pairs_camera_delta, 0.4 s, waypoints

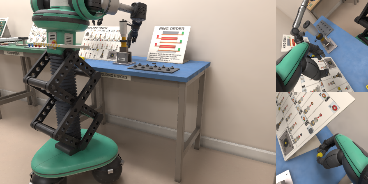R -74 -369 1797, -19 95 26, -16 -29 94, 9, tips 15 34 124, 24 59 125, 7 59 125, -10 42 57, -22 42 51. L -322 -531 1739, 1 96 30, -79 -18 59, 36, tips 15 -21 124, 24 -73 126, 6 -72 125, -10 -40 66, -21 -39 60. Base. Camera 1049, -1 -95 -30

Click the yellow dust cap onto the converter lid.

R: position x=-18 y=-108 z=-50 rotation rx=+0.2 ry=+9.6 rz=+3.1 grip=-9 thumb thumb_x=+1 thumb_y=+10 thumb_z=-3 index index_x=-1 index_y=-4 index_z=-1 middle middle_x=+0 middle_y=-4 middle_z=-2 ring ring_x=+0 ring_y=+2 ring_z=-1 little little_x=+1 little_y=-1 little_z=+1 | L: position x=+0 y=+0 z=+0 grip=-1 thumb thumb_x=+0 thumb_y=+0 thumb_z=+0 ring ring_x=+0 ring_y=+0 ring_z=+0 little little_x=+0 little_y=+0 little_z=+0 | base forward=+0 left=+0 turn_left=+0.0
